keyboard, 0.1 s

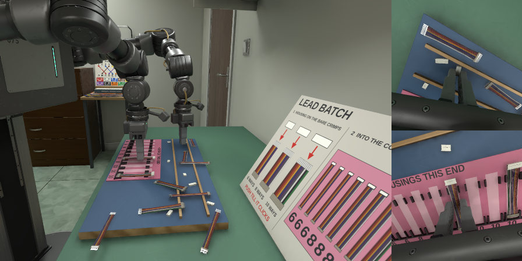R -174 293 703, 1 100 0, 13 0 -99, 13. L -45 299 871, 0 100 0, 40 0 -92, 7. Camera 339, 1 28 96, 100 -2 0

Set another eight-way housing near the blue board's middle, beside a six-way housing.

R> x13 L> r7 s1 x7
